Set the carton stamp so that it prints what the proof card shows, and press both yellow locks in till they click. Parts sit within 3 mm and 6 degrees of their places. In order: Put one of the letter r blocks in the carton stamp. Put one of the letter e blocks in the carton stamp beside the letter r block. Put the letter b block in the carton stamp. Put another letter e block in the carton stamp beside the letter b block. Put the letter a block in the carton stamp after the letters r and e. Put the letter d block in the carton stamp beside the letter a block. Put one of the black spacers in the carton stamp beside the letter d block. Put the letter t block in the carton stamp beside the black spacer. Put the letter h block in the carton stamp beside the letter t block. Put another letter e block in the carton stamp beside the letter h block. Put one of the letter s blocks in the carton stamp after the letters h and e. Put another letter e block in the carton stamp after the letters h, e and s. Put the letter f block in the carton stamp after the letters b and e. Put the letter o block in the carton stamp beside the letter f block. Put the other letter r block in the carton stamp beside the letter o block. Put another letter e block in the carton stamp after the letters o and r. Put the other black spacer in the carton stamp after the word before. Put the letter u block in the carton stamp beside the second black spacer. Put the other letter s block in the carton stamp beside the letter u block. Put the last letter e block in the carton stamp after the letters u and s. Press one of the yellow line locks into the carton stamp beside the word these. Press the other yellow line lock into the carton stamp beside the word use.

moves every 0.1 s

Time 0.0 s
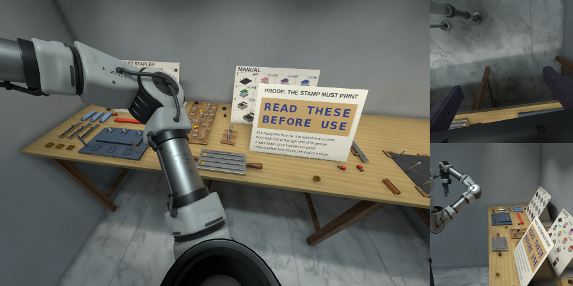C544 R411553268500600500400500507110e471537319

hold
R500498500
R500492500e500492500
R500484500e500483500
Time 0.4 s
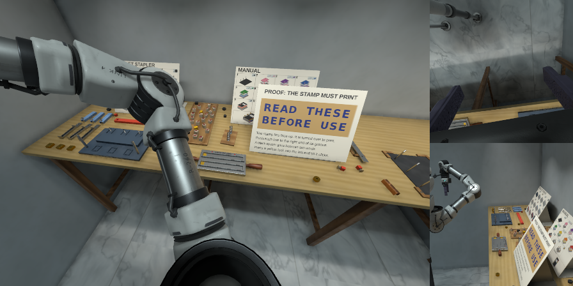C544 R411553268500600500400500507110e471538319

R500477500e500477500
R500473500e500475499
R500473500e500476499
R500476500e500478499
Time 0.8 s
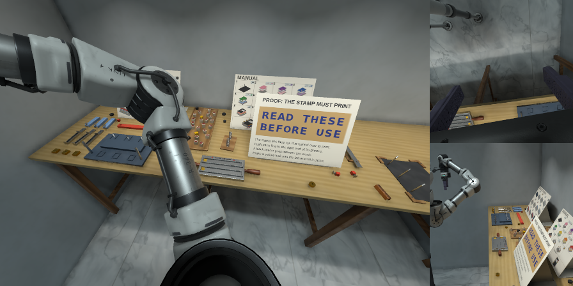C544 R411551268500600500400500507110e471538318

R500480500e500480500
R500481500e500480500
R500481500e500480501
R500482500e500480501
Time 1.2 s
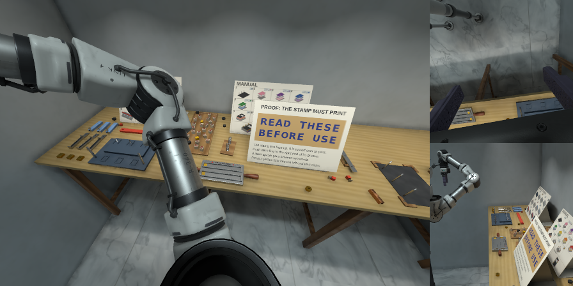C544 R411552268500600500400500507110e471538318

R500485500e501482502
Re500490502
R500498500
hold
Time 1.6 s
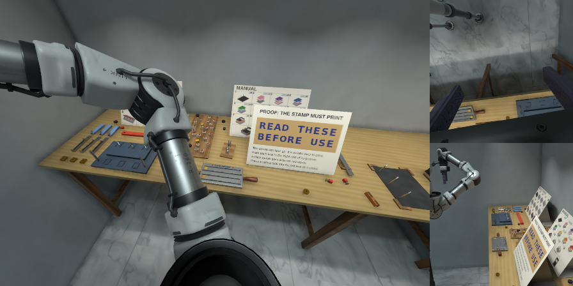C544 R411554268500600500400500507110e471538319

hold
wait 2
B500501500
B501504498
B503508497
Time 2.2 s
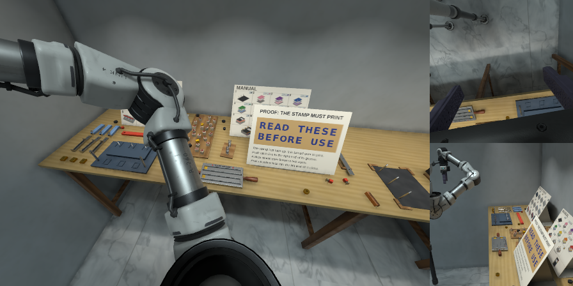C544 R410553268500600500400500507110e471538319

B504512496
B505515495
B507518493
B508521491
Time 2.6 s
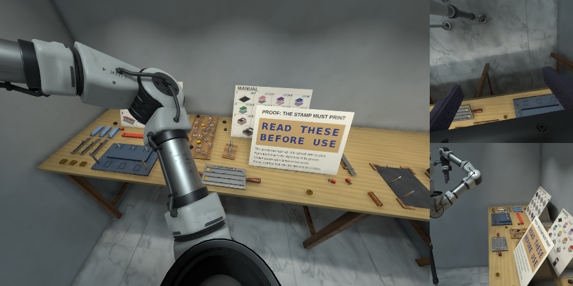C544 R411553268500600500400500507110e471538319

B509524490
B510527490
B511530489
B511533487
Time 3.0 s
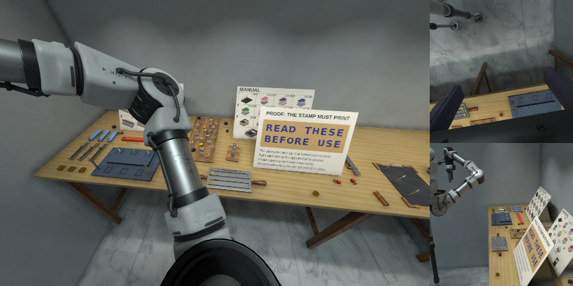C544 R411553268500600500400500507110e471538319

B512535486
B513537486
B514539485
B515541484
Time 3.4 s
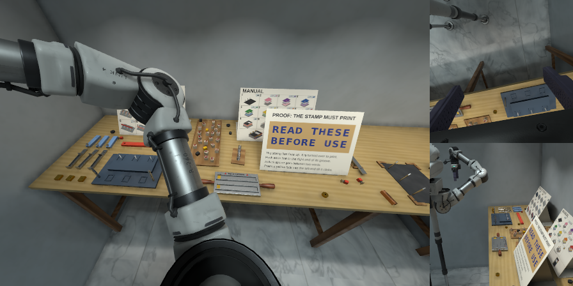C544 R411553268500600500400500507110e470538320

B516542484
B516543483
B516544483
B516545483
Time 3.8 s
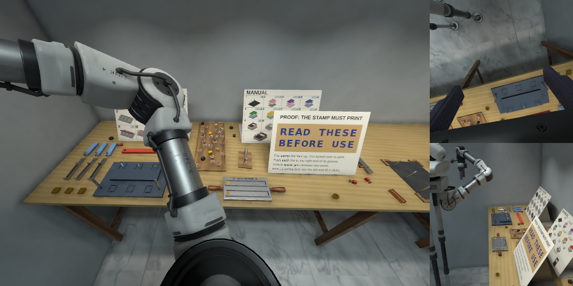C544 R411553268500600500400500507110e471538319

B516546483
B516546482
B517545482
B517544483
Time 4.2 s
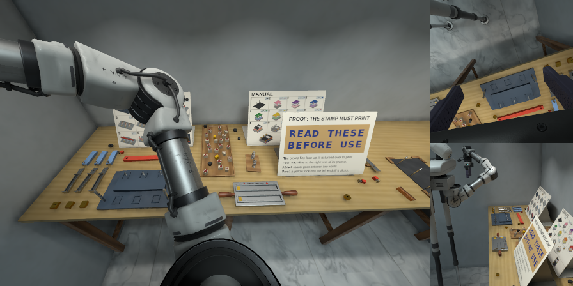C544 R411553268500600500400500507110e471538319

B516544483
B515543483
B515542484
B515541485
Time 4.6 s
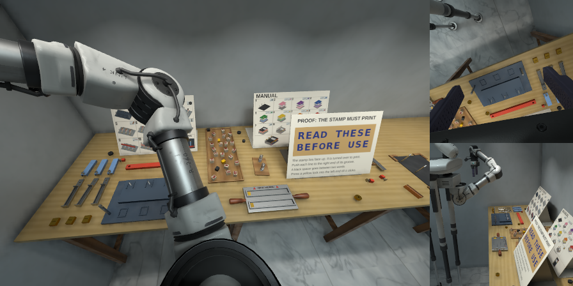C544 R411553268500600500400500507110e471538319

B514539485
B513536486
B512534487
B512532488
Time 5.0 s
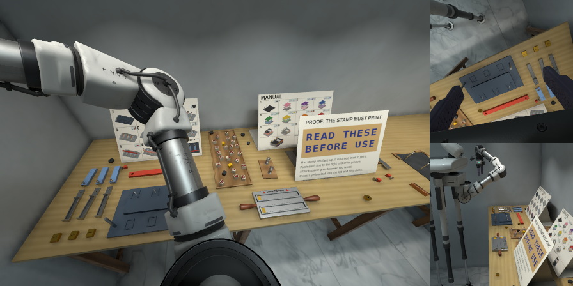C544 R411553268500600500400500507110e470538320

B511529488
B509526489
B508524491
B507521492
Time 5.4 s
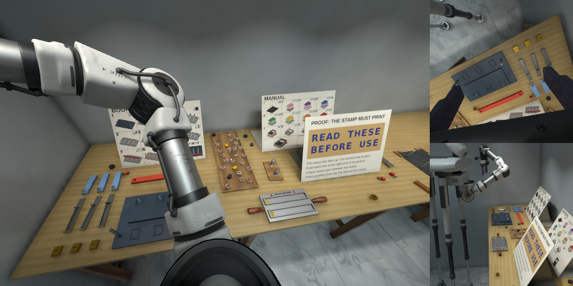C544 R410553268500600500400500507110e471538319

B506517494
B505514495
B504510496
B502507497
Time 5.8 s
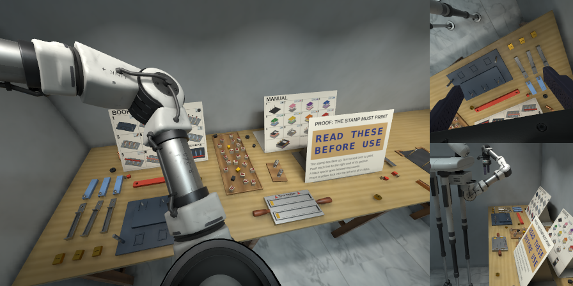C544 R411553268500600500400500507110e471538319

hold
hold
hold
hold
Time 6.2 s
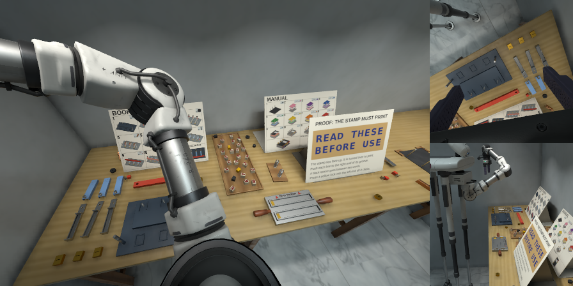C544 R411553268500600500400500507110e471538319

hold
hold
hold
R507500507500506500500
R516500515500514500500
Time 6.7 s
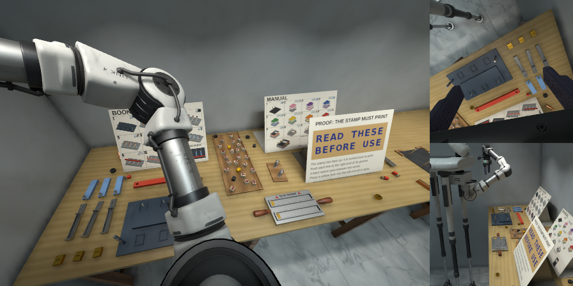C544 R412553269500600500401500511110e473538320

R527500525500524500500
R537500534500532500500
R544499541500538500500
R547499543500541500500
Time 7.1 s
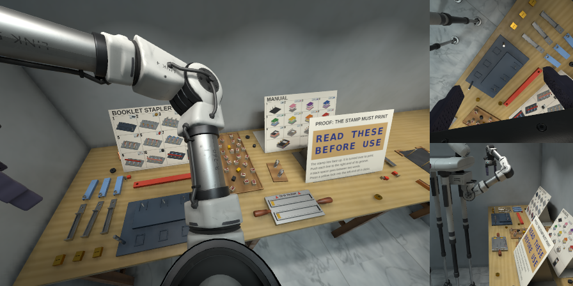C544 R426553282499600500415500552110e494537324

R548500544500542500500
R548500545500542500500
R548500545500542499500
R548499545500543499500
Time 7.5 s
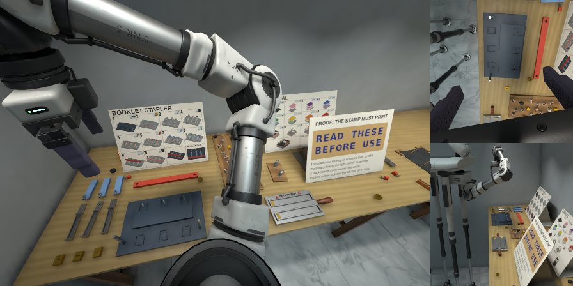C544 R447553301499600500462500592110e524538322

R548499545500543499500
R549500545500542500500
R549503545500542500500
R548506544500542499500
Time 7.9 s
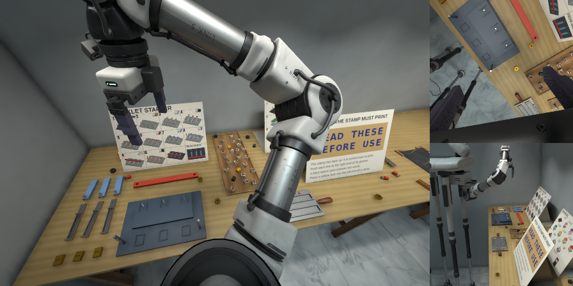C544 R467554320499600499525501597110e546539312

R547512544501542499500
R545518543501542499500
R544526541500542499500
R542531539500542500500
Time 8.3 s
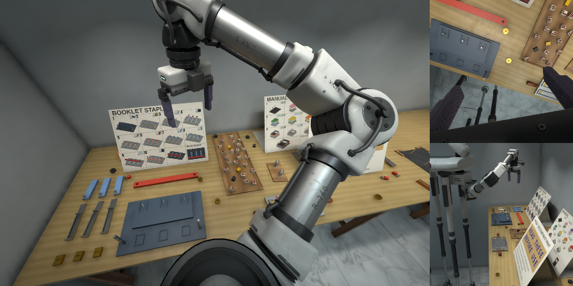C544 R487561338500600499577501564110e560541302

R540536538501542500500e521512485
R539538537501542499500
R538539537501542499500
R538539537501542500500
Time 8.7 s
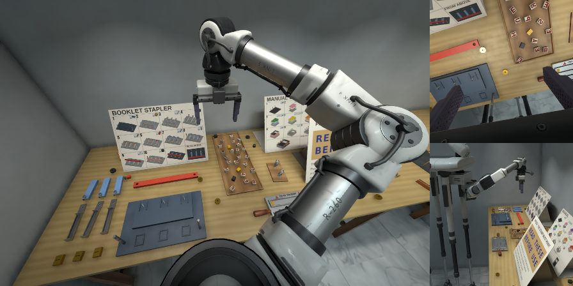C544 R502575352500600500599500513110e568545296

R538539537501542500500
R538539537500542500500
R538539537500542499500
R538539536501542499500
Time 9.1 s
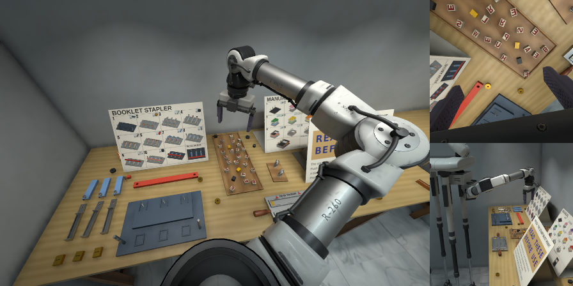C544 R521593370500600499584500445110e570549296

R535536534501539499500
R530532530501534500500
R522524523501525500500
R514517516501517499500
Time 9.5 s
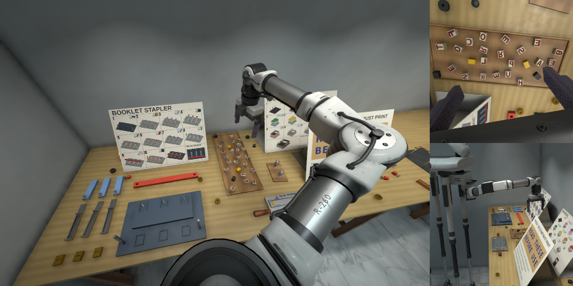C544 R535606382499600499547500412110e570554299

R508509510501510499500
R503505506501505500500
R501502503500502500500
hold
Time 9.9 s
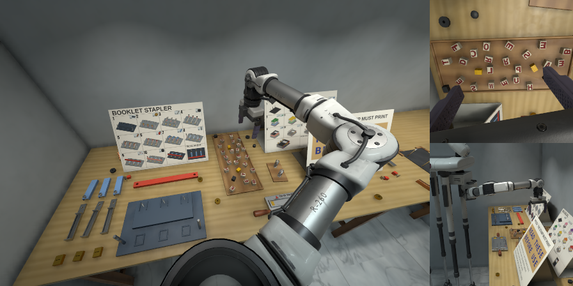C544 R537609385500600500537500407110e569555301

hold
hold
R497500497500494500460
R493501494500487500460
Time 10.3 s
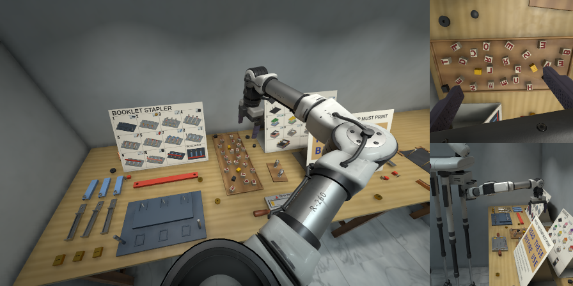C544 R537609384500600500540500408110e569555301

R492509492500478500460
R493517493500470500500
R495525495500464500460e507520499
R496530497500461500460
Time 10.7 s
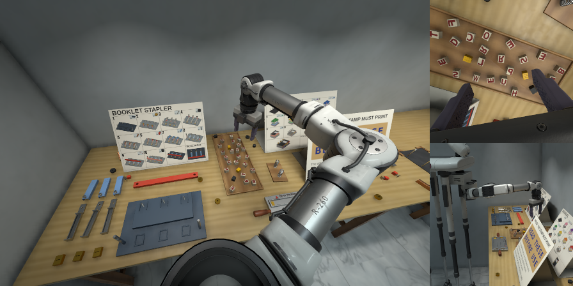C544 R534616382500600500574500433074e571560300

R497532498500460500460
R498532498500460500460
R498531497500461500468
R497531497500461500500
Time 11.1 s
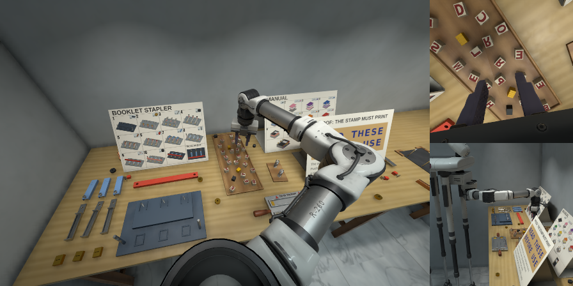C544 R533629381500600500599500485031e573569300

R498529498500463500500
R498526499500467500500
R498519499500475500500
R498513499500483500500
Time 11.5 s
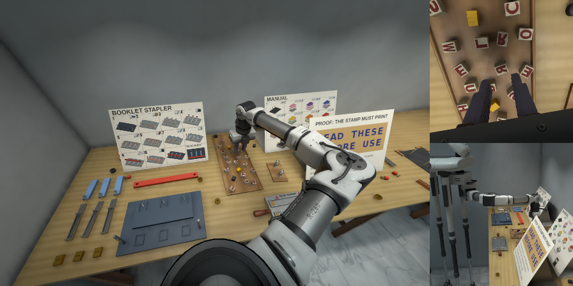C544 R532640380500600500595500532028e574575300

R499507499500491500500
R500504499500495500500
hold
hold
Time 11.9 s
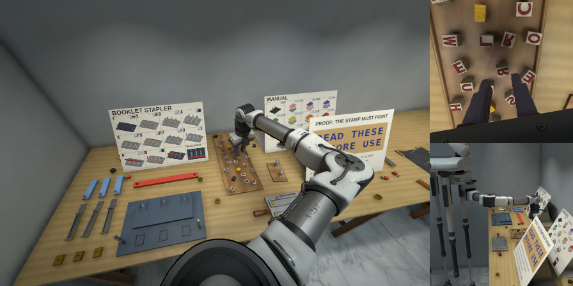C544 R532642380500600500591500541028e574576300

hold
R501509500
R503518500
R502518500
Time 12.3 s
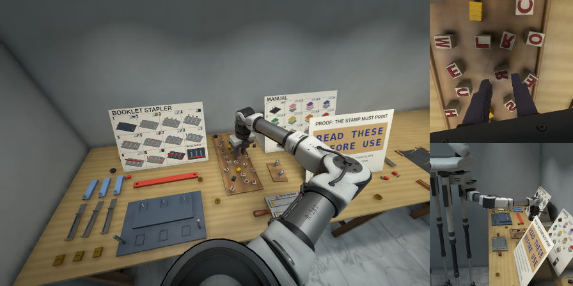C544 R532646380500600500591500541028e574578300

R501511500
R500509500
R500510500
R500509500
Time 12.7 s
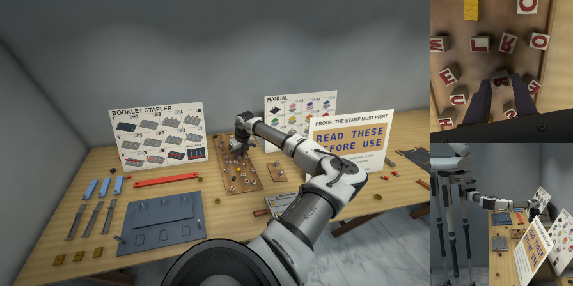C544 R532651380500600500591500541028e574580300

R500505500
hold
hold
R500500500500500500472
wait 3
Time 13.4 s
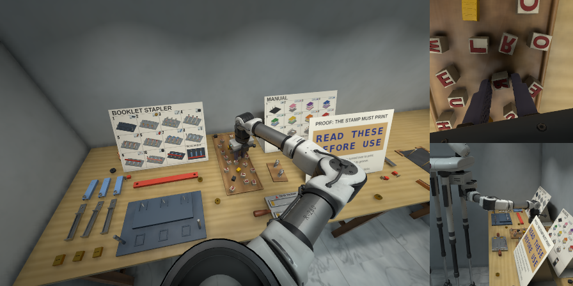C544 R532652380500600500591500541028e574581301

hold
hold
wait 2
R500495500
R500489500
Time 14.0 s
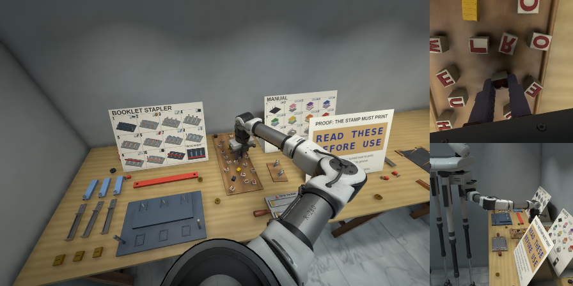C544 R532651380500600500591500541019e574580300

R500483500
R502480499500501500500
R511482491499509500500
R522485482500518500500
